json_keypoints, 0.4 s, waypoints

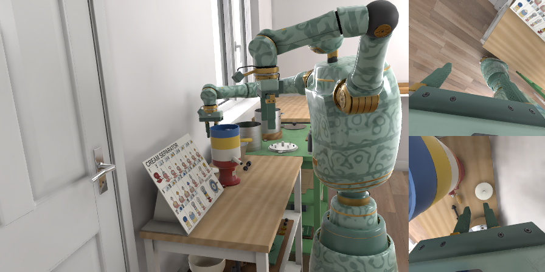R 551 -394 202, -1 1 -100, 94 -34 -1, 30. L 390 380 424, 0 0 -100, 0 -100 0, 110. Base. Camera 554 1473 662, 2 -97 -24, -100 0 -8
{"right": {"points": [552.0, -394.6, 322.1, 527.7, -385.4, 202.3, 574.3, -402.5, 201.8]}, "left": {"points": [390.3, 380.3, 544.2, 390.6, 315.3, 424.2, 390.4, 445.3, 424.2]}, "base": [0.0, 0.0, 0.000]}

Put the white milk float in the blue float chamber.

{"right": {"points": [572.2, -420.9, 173.8, 549.2, -411.8, 53.7, 595.9, -428.8, 53.8]}, "left": {"points": [390.3, 380.4, 544.2, 390.5, 315.4, 424.2, 390.4, 445.4, 424.2]}, "base": [0.0, -0.1, 0.000]}
